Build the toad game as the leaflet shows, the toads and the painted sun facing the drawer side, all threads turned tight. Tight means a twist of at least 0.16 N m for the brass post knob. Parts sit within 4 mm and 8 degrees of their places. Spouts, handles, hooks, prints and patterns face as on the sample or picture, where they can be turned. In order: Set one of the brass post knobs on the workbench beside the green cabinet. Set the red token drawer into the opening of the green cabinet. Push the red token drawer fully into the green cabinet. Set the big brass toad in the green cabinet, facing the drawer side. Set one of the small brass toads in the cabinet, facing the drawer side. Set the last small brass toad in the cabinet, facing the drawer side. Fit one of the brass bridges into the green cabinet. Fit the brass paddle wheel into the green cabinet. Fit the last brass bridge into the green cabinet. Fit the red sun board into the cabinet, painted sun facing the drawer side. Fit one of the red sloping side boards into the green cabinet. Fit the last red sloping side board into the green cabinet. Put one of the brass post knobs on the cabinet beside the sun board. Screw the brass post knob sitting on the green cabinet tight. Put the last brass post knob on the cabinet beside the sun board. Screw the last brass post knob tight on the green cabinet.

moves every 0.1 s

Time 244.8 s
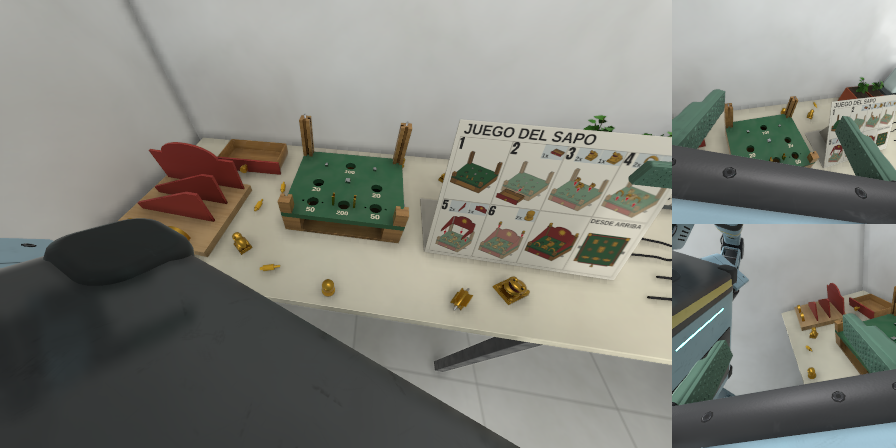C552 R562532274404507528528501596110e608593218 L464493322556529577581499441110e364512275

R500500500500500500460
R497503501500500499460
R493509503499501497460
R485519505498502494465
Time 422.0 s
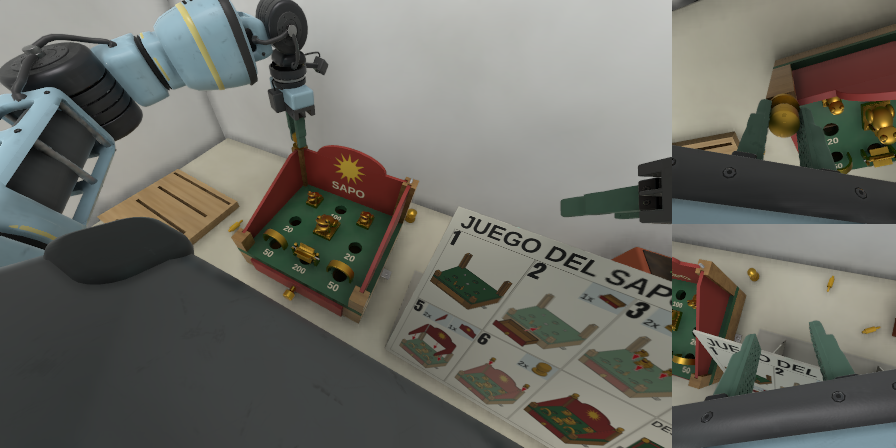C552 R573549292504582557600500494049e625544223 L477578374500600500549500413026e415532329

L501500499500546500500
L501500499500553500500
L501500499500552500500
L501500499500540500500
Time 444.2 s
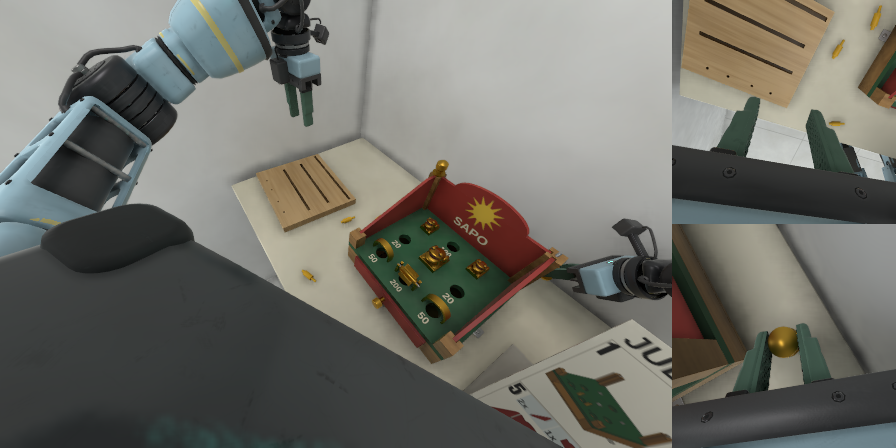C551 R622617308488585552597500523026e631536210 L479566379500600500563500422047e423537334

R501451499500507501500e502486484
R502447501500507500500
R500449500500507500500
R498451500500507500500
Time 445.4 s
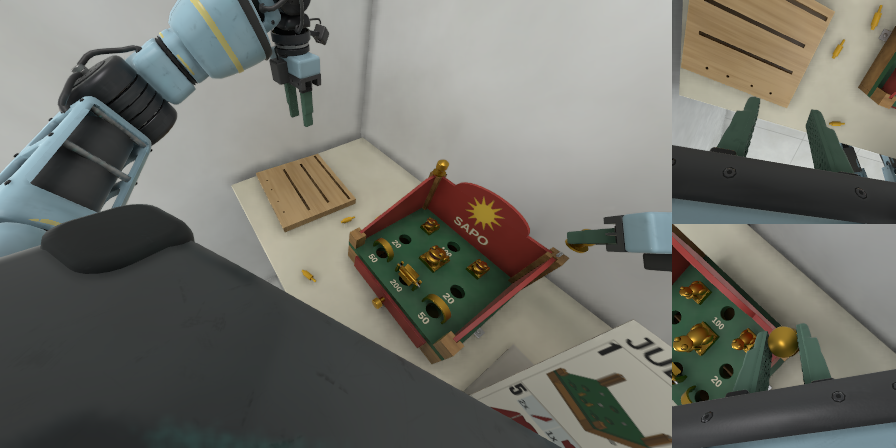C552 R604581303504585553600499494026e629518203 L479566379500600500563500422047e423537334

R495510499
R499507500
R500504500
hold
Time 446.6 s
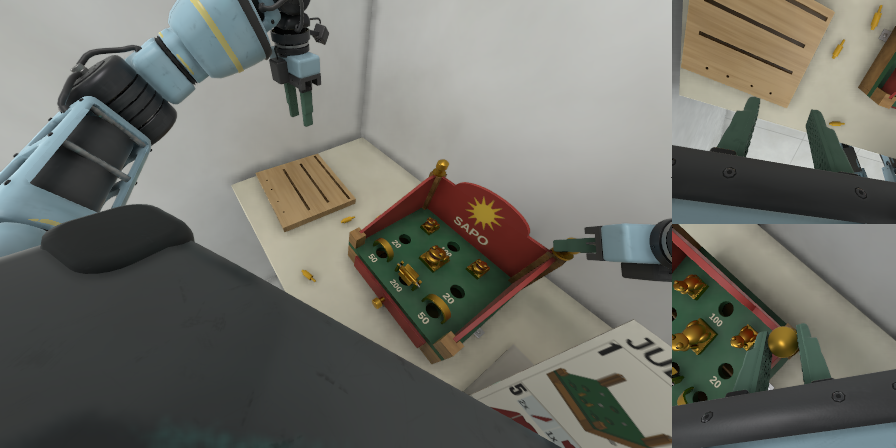C552 R602585303504585552600500493026e629520205 L479566379500600500563500422047e423537334

R500506500
hold
hold
hold
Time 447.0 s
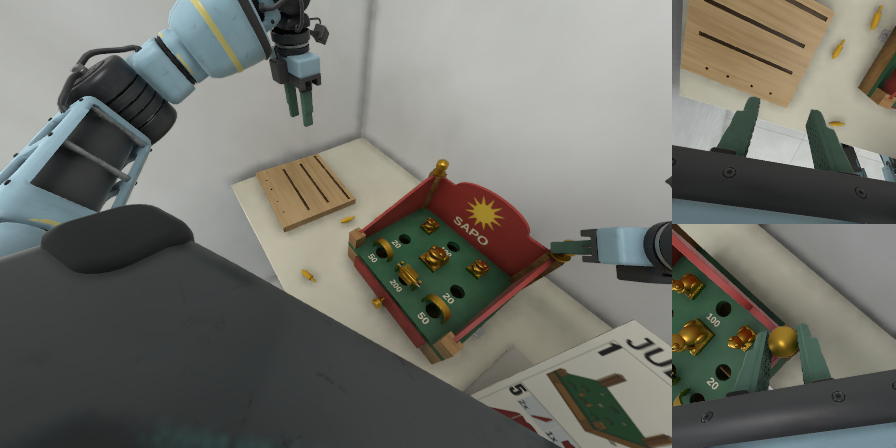C552 R602587303504585552600500493026e629521205 L479566379500600500563500422047e423537334

R499500500500499500515
hold
hold
hold
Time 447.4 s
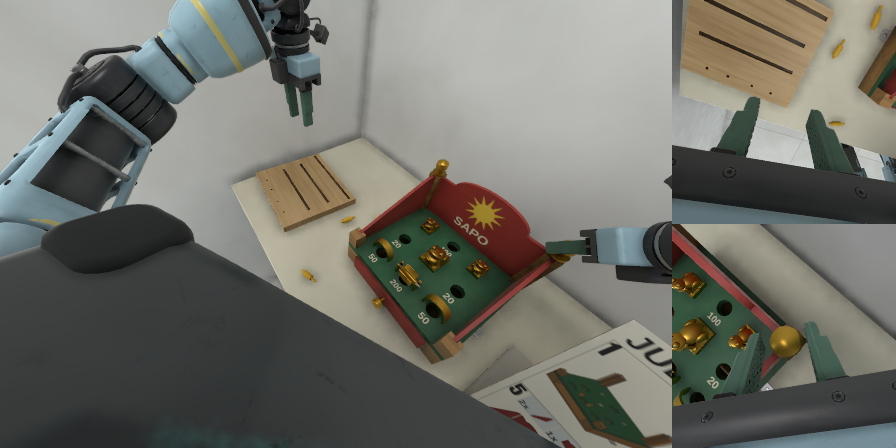C552 R602587303503585552600500494041e629521205 L479566379500600500563500422047e423537334

R501500500499501500500
R501500499495501500500
R500500499491500500500
R500500499486500501500
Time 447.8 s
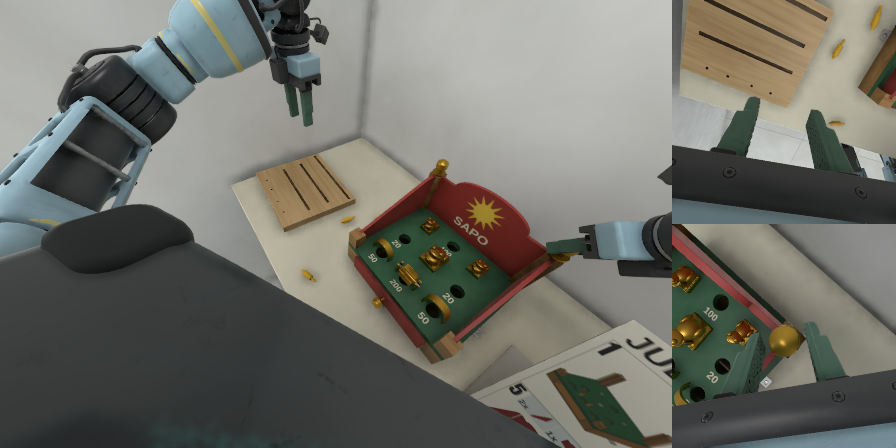C551 R602587302503590544600499493041e628519208 L479566379500600500563500422047e423537334

R500501499483500501500e490488524
R500501499482500501500
R500501499482500501500
R500501498482500501500
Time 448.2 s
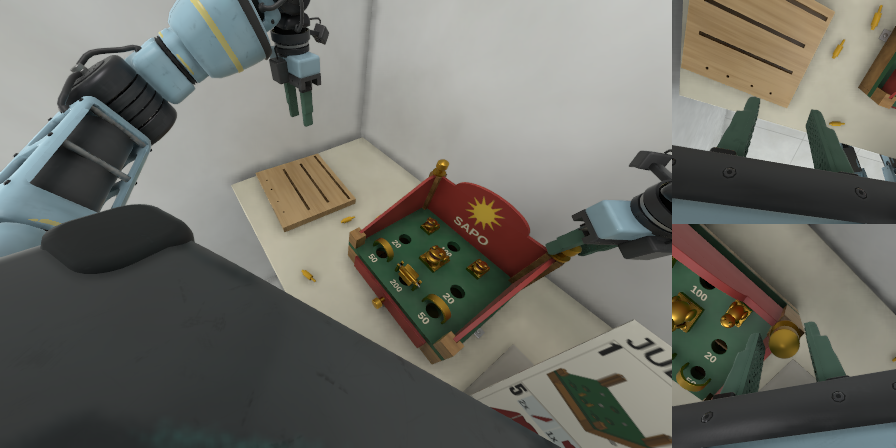C552 R603587302502598518600500493041e624515219 L479566379500600500563500422047e423537334

R500500498483500501500
R500500499487500501500
R499500499490500501500
hold
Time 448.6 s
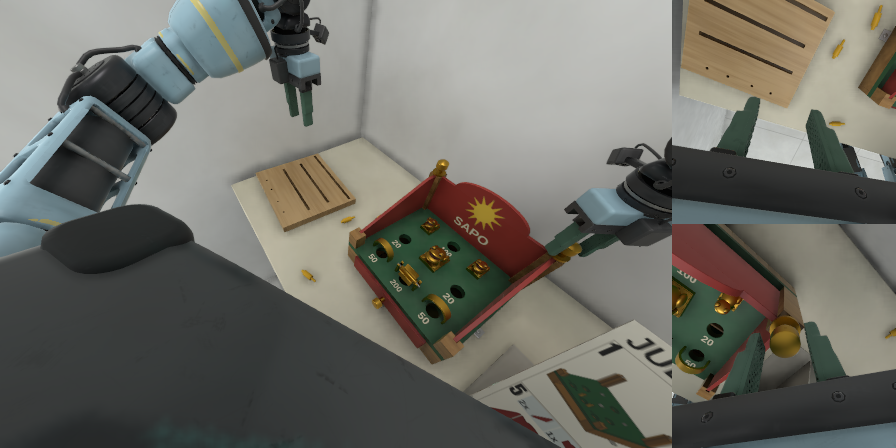C552 R602587301500600500600500493041e620515228 L479566379500600500563500422047e423537334

hold
hold
hold
R501501500500495500497
R502501500500488500497
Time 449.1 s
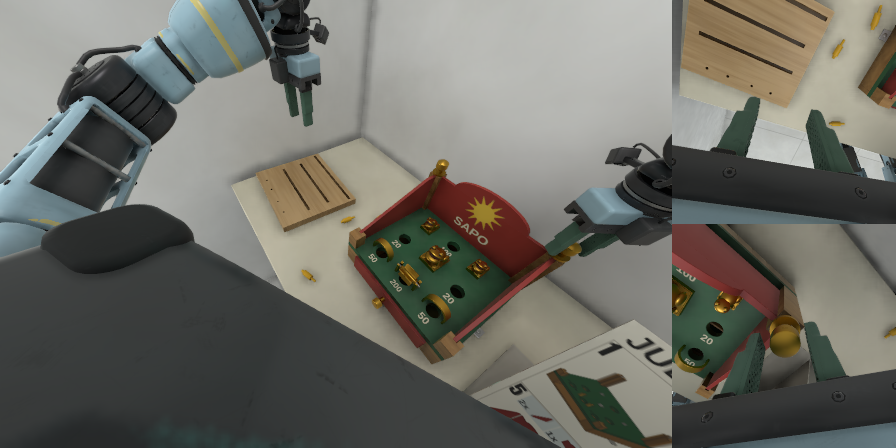C552 R602587301500600500600500496038e620515228 L479566379500600500563500422047e423537334

R502501500500473499500e500501501
R500500500500457499500
R499500500500450500500
R500500500499449500500
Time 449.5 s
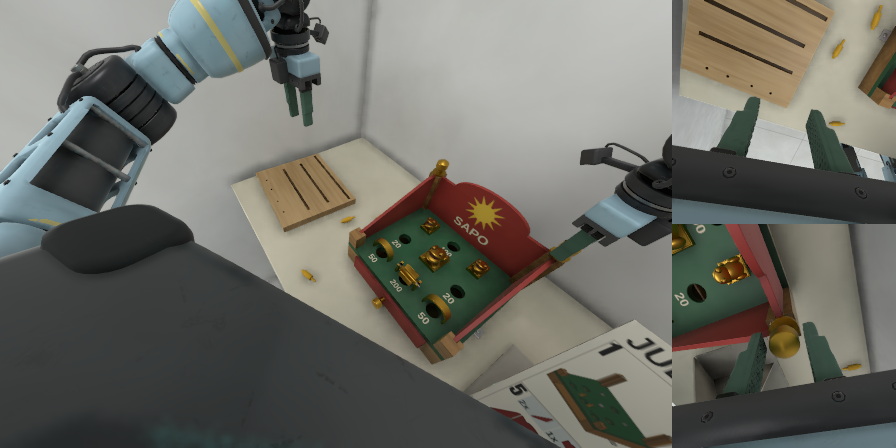C552 R603588301500600500587500550038e621517228 L479566379500600500563500422047e423537334

R501500500500448500500e502505500
R500500500500448500500
R500500500500448500500
R500501500499449500500
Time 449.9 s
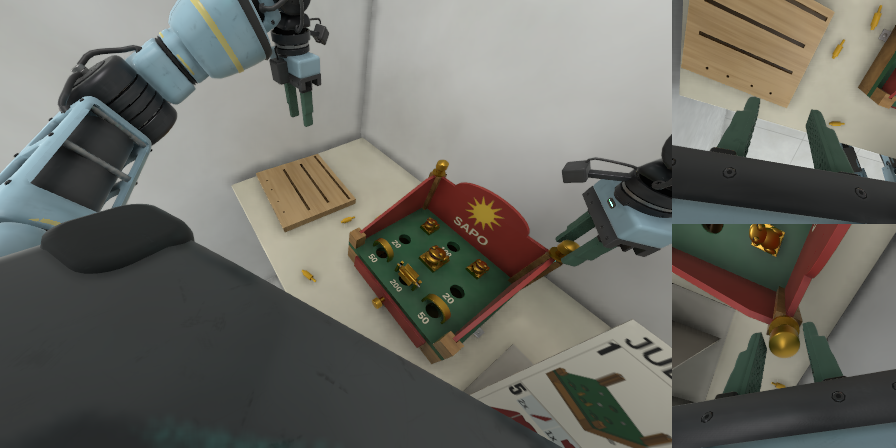C551 R603588301501600500527500596038e622520228 L479566379500600500563500422047e423537334

R500500500500449500500e501504501
R500500500500448500500
R500500500500448500500
R500500500500448500500
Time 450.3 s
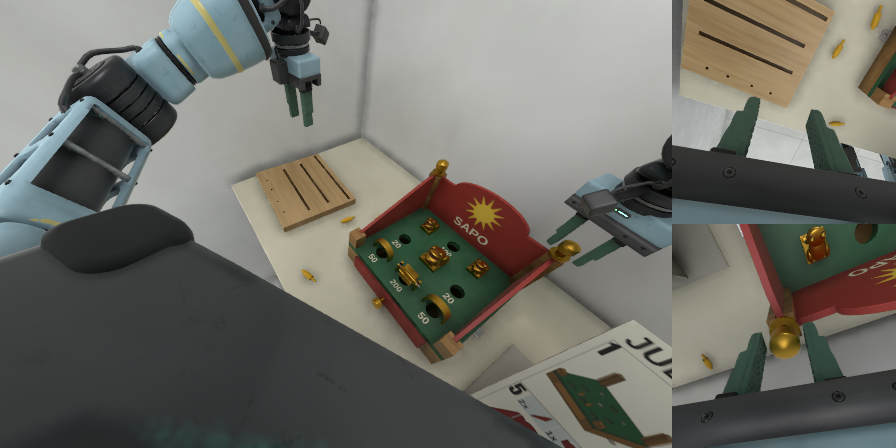C552 R603588301500600500452501588038e623523228 L479566379500600500563500422047e423537334

R500500500500449500500e501502499
R500501500500449500500
R500500500500448500500
R500500500500451500500
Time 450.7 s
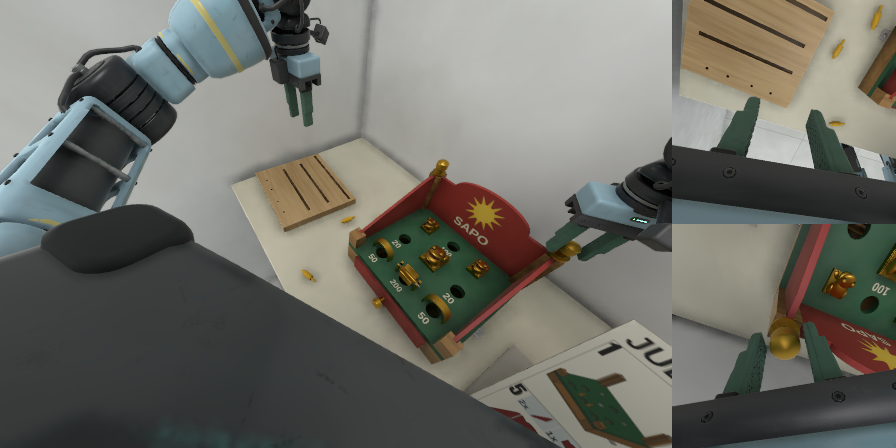C552 R603588301500600500404500529038e623525227 L479566379500600500563500422047e423537334

R500500500500466499500
R500500500500482499487
hold
R500500500499505500500e499497500
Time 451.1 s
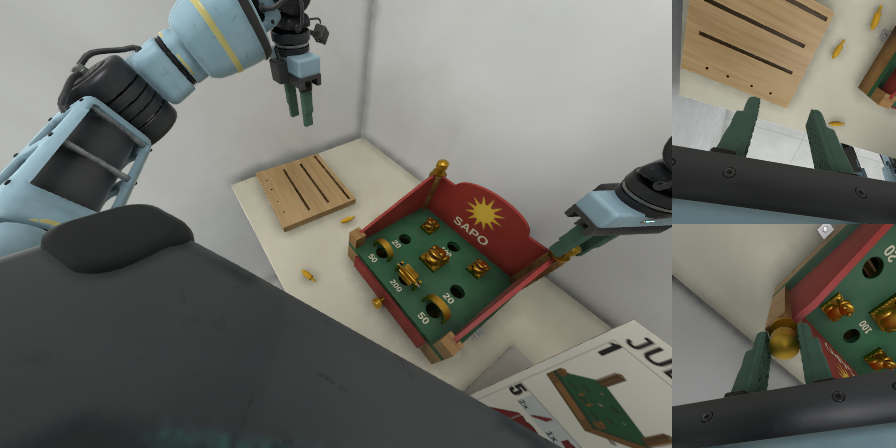C552 R603588301501600500400501496027e624526227 L479566379500600500563500422047e423537334

R501500500500526500500
R501500500500545500500
R501500500500553500500e498495502
R501500500500554500500
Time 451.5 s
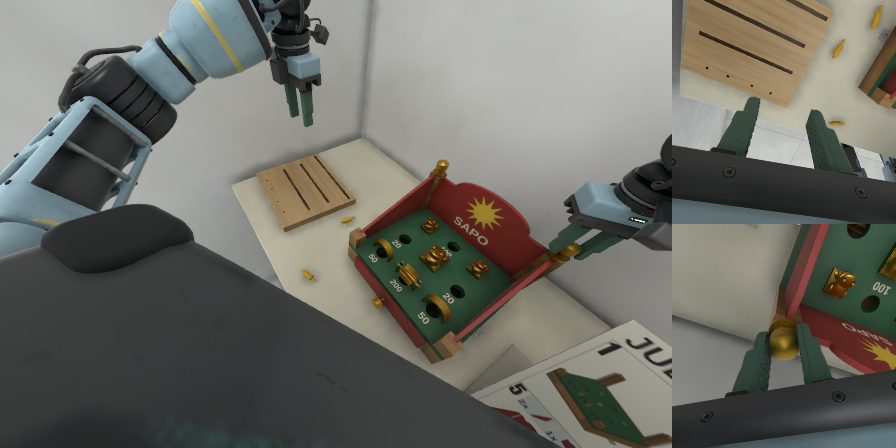C552 R603588301500600499413501549026e623524228 L479566379500600500563500422047e423537334

R501500500500555500500e498494501
R501500500500555500500
R501500500501555500500e499494499
R501500500501555500500
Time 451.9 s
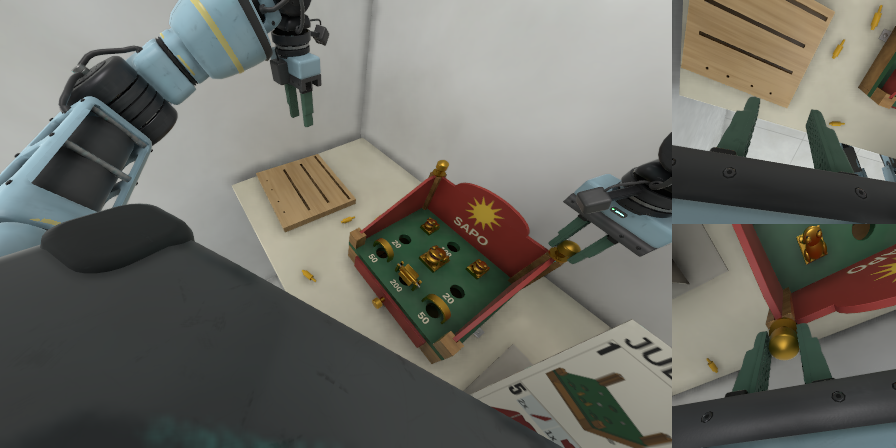C552 R603588301500600499476501597026e622522228 L479566379500600500563500422047e423538334

R501500500500555500500e498493500
R501500500500555500500
R501500500501554500500
R501500499500554500500e499493499
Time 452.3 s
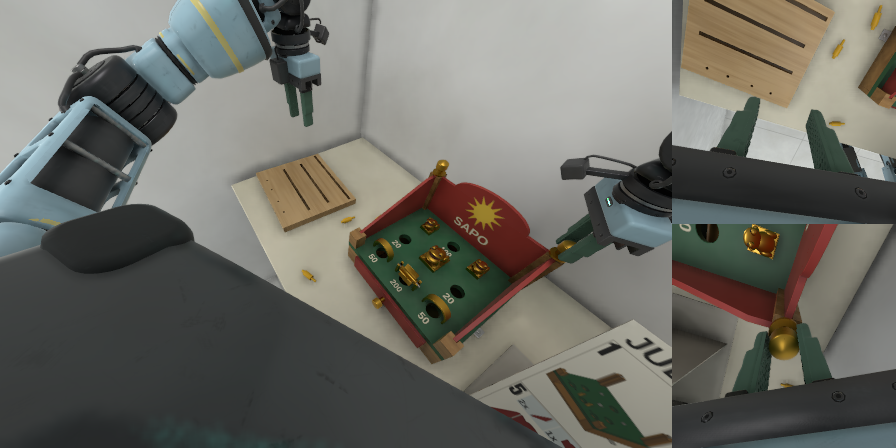C552 R603588302500600499554501584026e622520228 L479566379500600500563500422047e423537334

R501500499500555500500
R501500499500555499500e496491500
R501500499500555500500
R501500499500555500500
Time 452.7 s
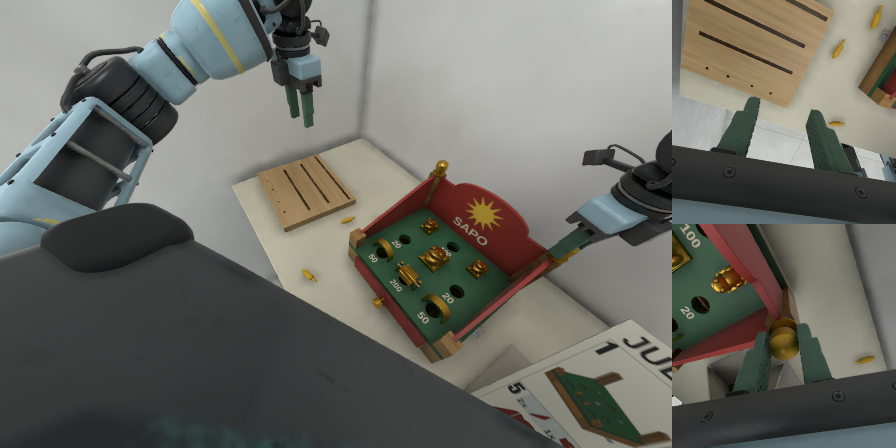C552 R603589302500600499598500519026e621517229 L480567379500600500563500422047e423538334

R501500499500554500500e495490502
R501500499500554500500
R500500499500554500500
R500500499500555500500
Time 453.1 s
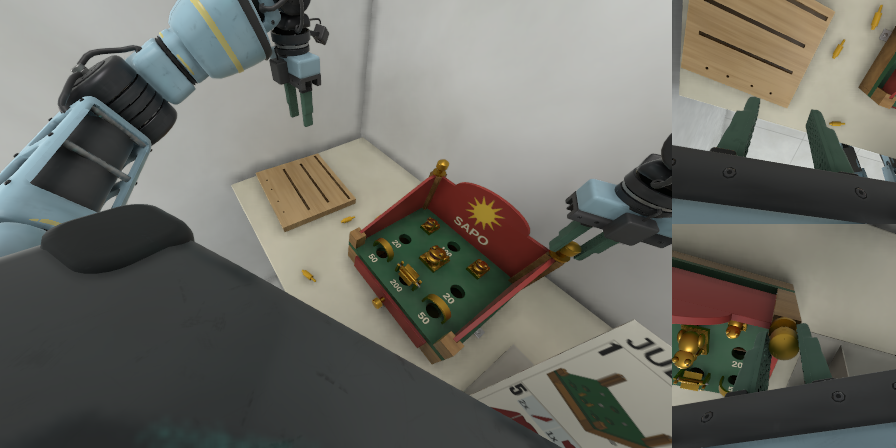C552 R603588301500600500581500442026e619513229 L479566379500600500563500422047e423537334

R500500499500555500500
R500501499500554500500e494490503
R500501499500554500500
R500501499500554500500
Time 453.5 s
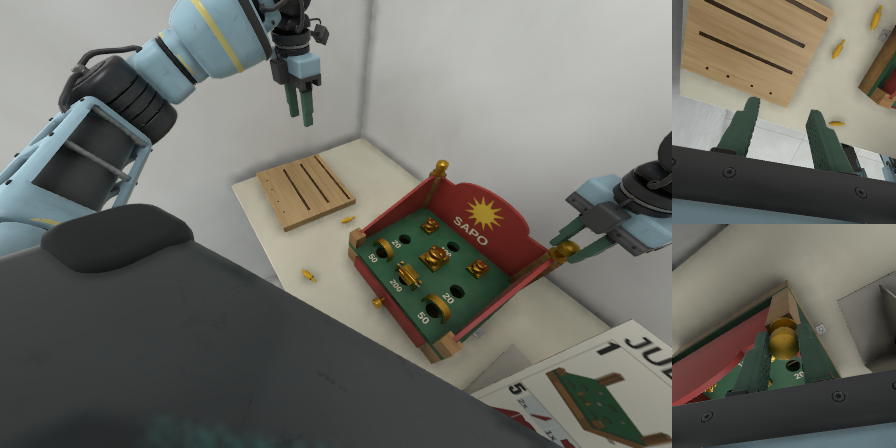C552 R603588302501600500514500401026e617509230 L479566379500600500563500422047e423537334

R500501500500554500500e492489503
R500501500500554500500
R500501500500554500500
R500501500500551500500
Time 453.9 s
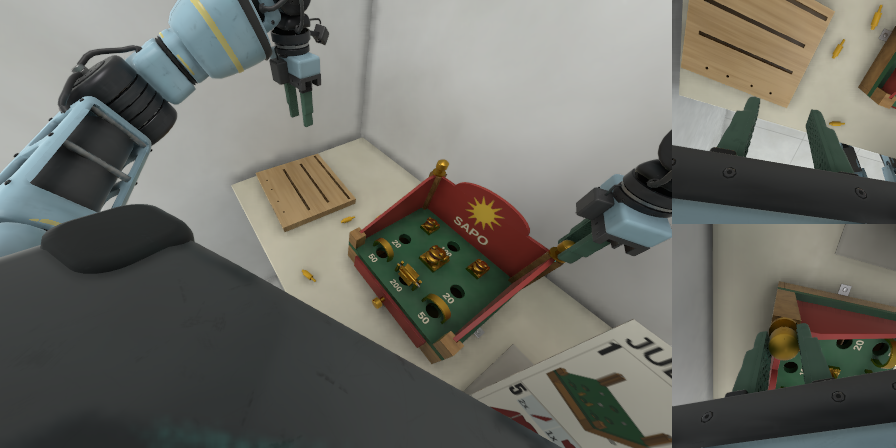C552 R603588301501600499437500422026e613504231 L479566379500600500563500422047e423537334

R500501500500532500500
hold
hold
hold
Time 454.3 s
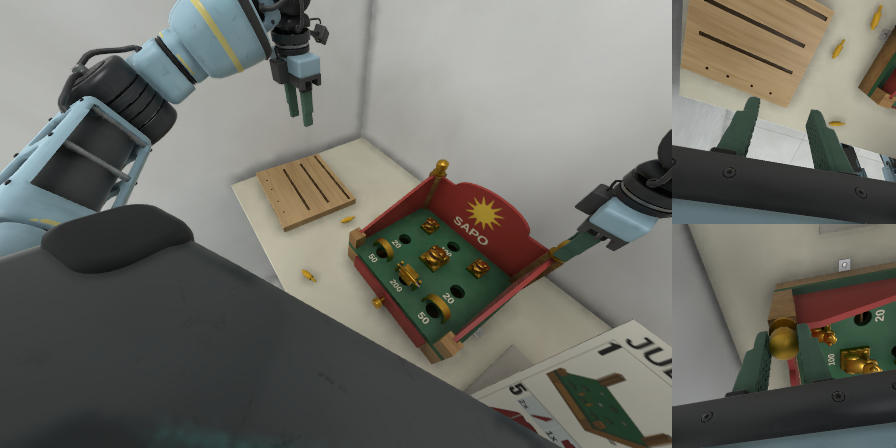C552 R603588301500600499418500443026e612503231 L479566379500600500563500422047e423537334

R500501500500495500512
R500501500500488500500e509511497
R499501500500472500500e519527494
R501500501500457500500e519529493
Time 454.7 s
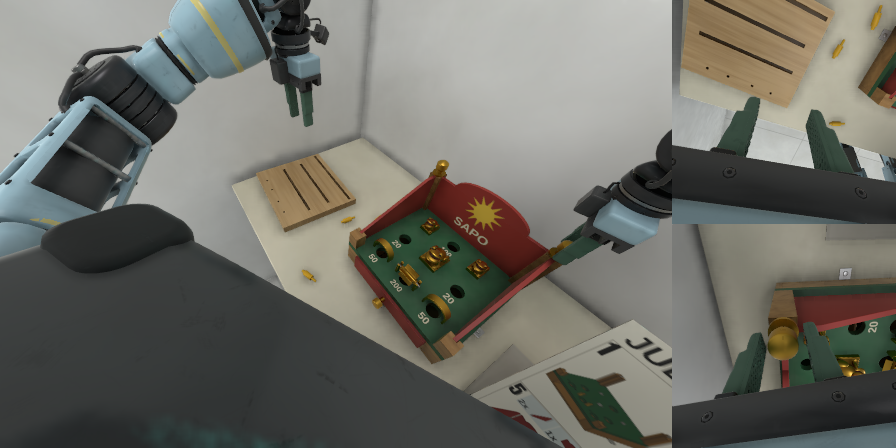C552 R603588301500600499432500427038e616508230 L479566379500600500563500422047e423537334

R502500500500450500500
R500498500500448500500
R499500500500448500500
R500501500500448500500
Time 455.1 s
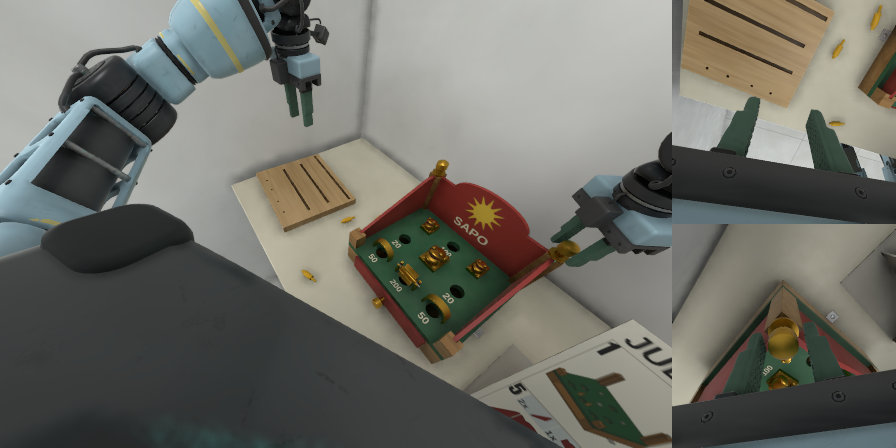C552 R603588301500600499502499400038e620515229 L479566379500600500563500422047e423537334

R500500500500448500500e502504499
R500500500500448500500
R500500501500449500500
R500501500500448500500
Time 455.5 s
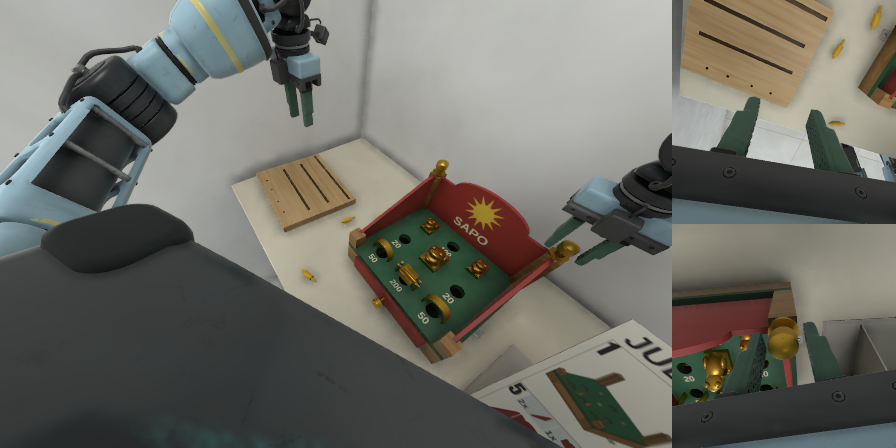C552 R603588302500600500572499430038e621518228 L479566379500600500563500422047e423538334

R500500500500448500500
R500500500500448500500e502504499
R500500500500449500500
R500500500500448500500
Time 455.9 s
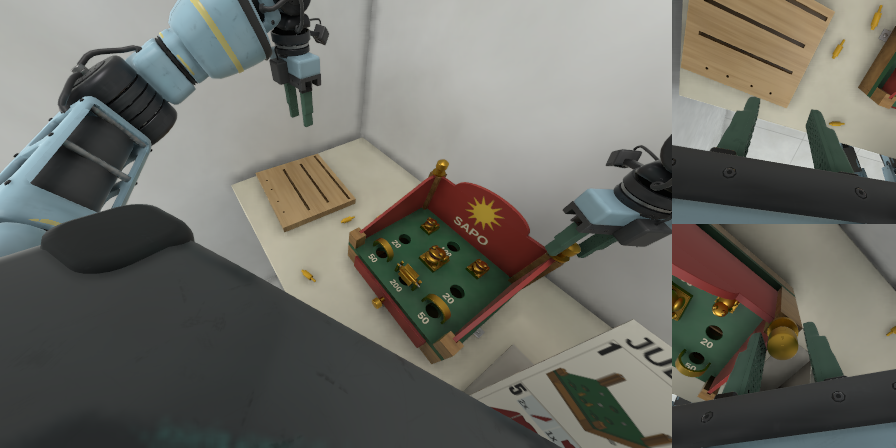C552 R603588301500600500600500500038e622520228 L479566379500600500563500422047e423537334

R500500500500448500500
R500500500500448500500e501502499
R500500500499448500500
R500500500500448500500
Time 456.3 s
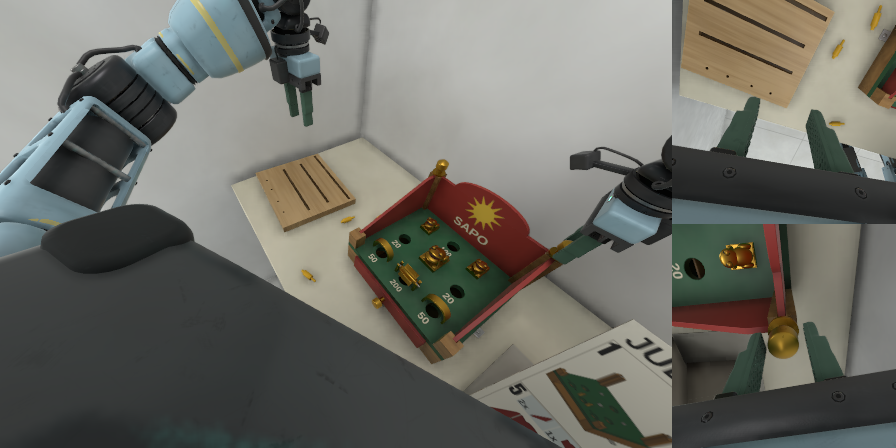C552 R603588301500600499571500571038e622522228 L479566379500600500563500422047e423537334

R500501500500448500500
R500500500500448500500
R500500500500448500500e500502501
R500500500500448500500
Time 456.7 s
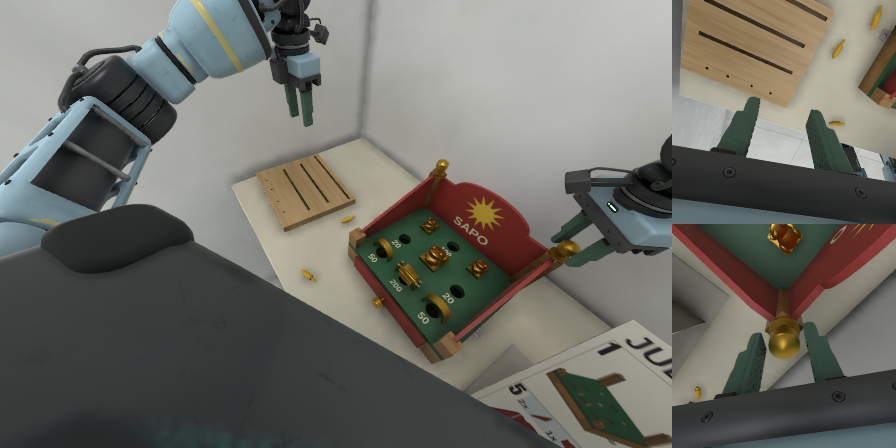C552 R603588301500600499501501600038e623525228 L479566379500600500563500422047e423537334

R500500500500448500500
R500501500500448500500
R500499500500449500500
R500500500500448499500e500501501
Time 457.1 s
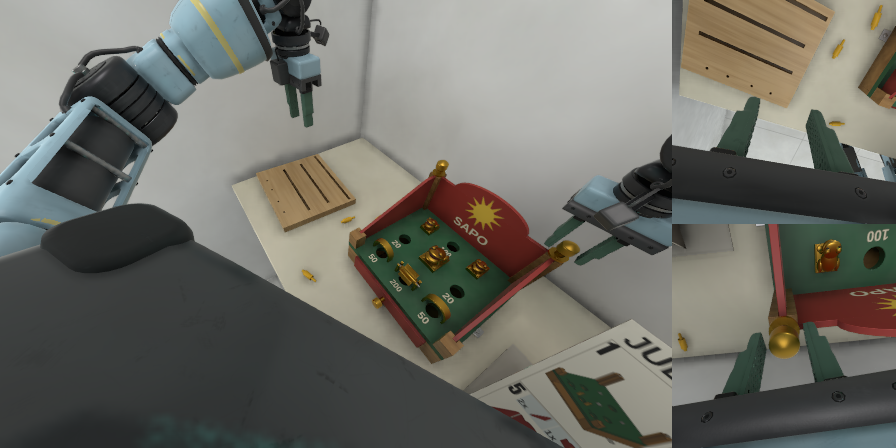C552 R603589302500600499430500572038e624528228 L479567379500600500563500422047e423538334

R500501500500448500500
R500500500500451500500
R500499500500466500500
R500500500500482500486
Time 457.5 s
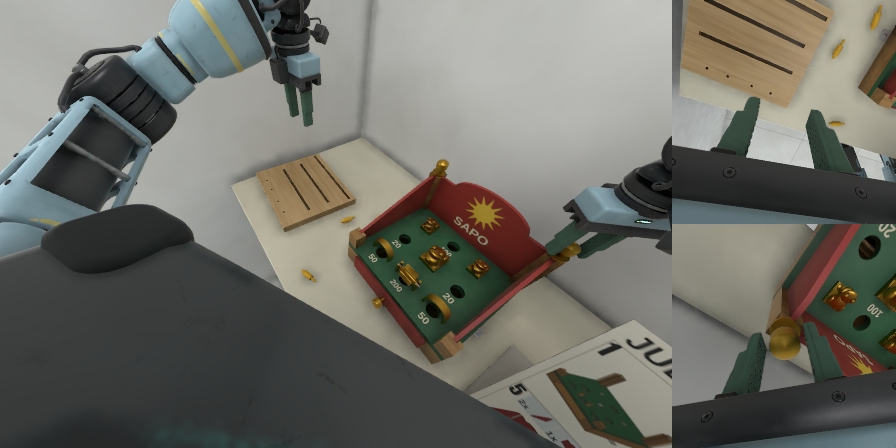C552 R603588301500600500401500517038e624528228 L479566379500600500563500422047e423537334

hold
R500500500500505500500
R501500500500526500500e499495500
R501500500500545500500
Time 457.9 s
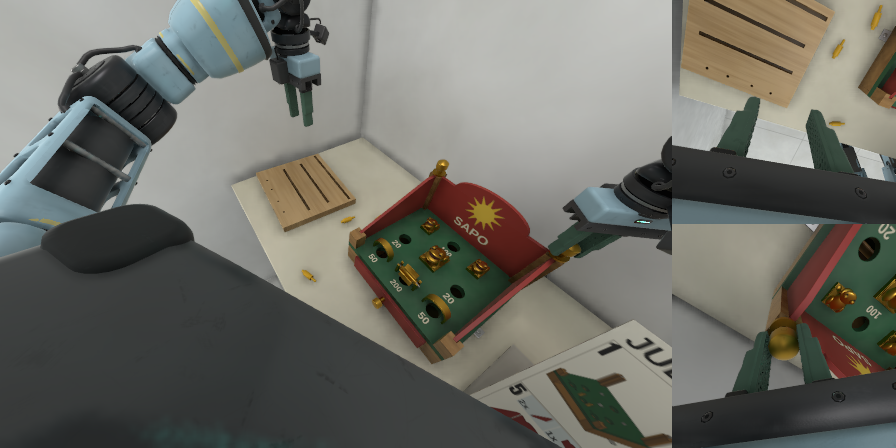C552 R603588301500600500403500523026e624528228 L479566379500600500563500422047e423537334

R501500500500553500500
R501500500500554500500
R501500500500555500500e499495500
R501500500500555500500
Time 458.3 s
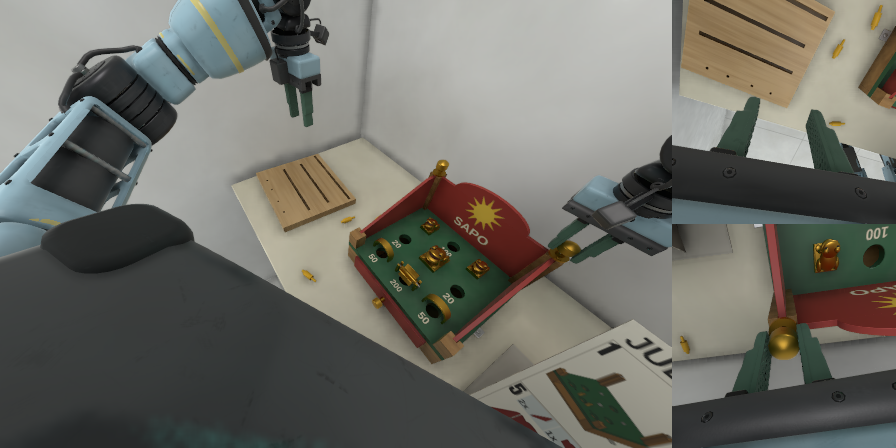C552 R603588302500600500448500586026e624527228 L479566379500600500563500422047e423537334

R501500500500555500500
R501500500500555500500e498493501
R501500500500555500500
R501500499500555500500
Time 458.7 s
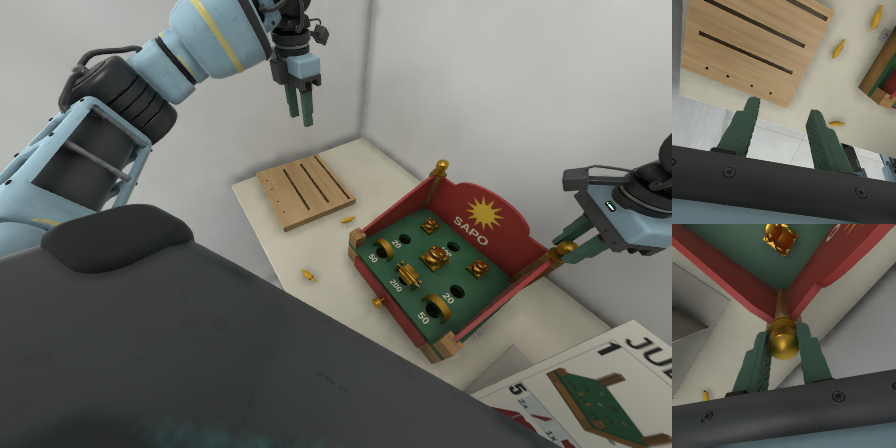C552 R603588302500600500527500596026e623524228 L479566379500600500563500422047e423538334

R501500499500554500500
R501500499500554500500e498492500
R501500499500555500500
R501500499500555500500
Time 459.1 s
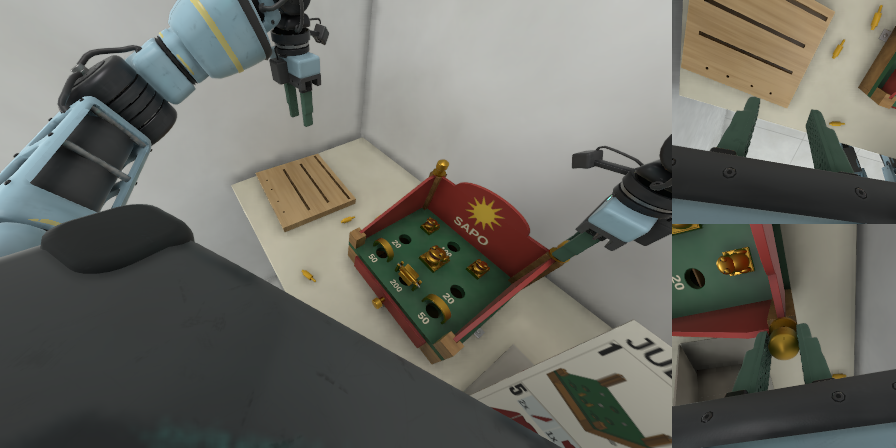C552 R603588301500600500588500547026e622522228 L479566379500600500563500422047e423537334

R501500499500555500500
R501500499500555500500
R501500499500555500500e498492501
R501500499500554500500
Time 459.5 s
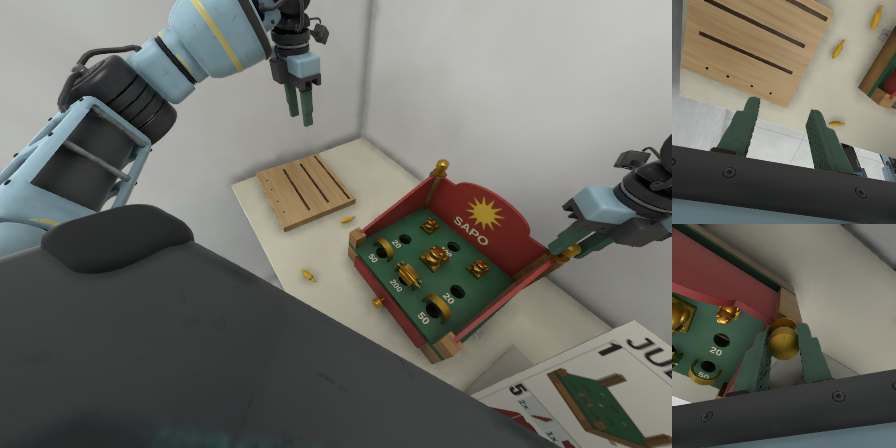C552 R603588301500600500595500468026e622520228 L479566379500600500563500422047e423537334

R500500499500554500500
R500500499500555500500e496491501
R500500499500555500500
R500500499500554500500
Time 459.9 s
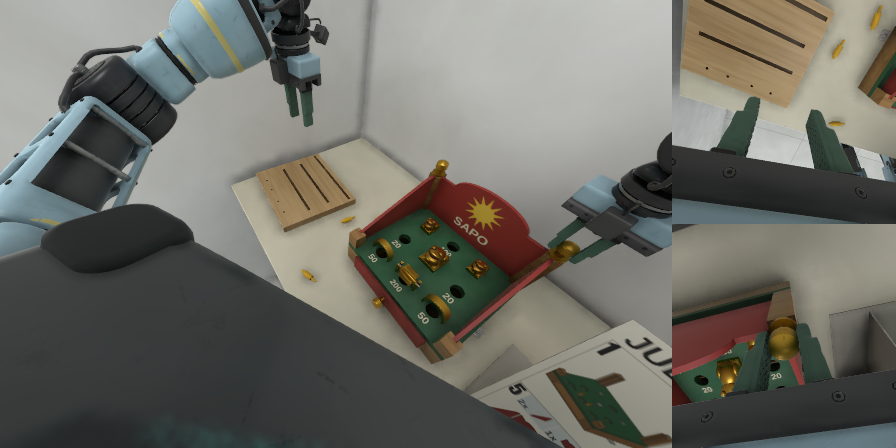C552 R603589302501600500542499409026e620517229 L479566379500600500563500422047e423537334

R500500499500554500500
R500500500500554500500
R500500500500554500500e495490501
R500500500501554500500
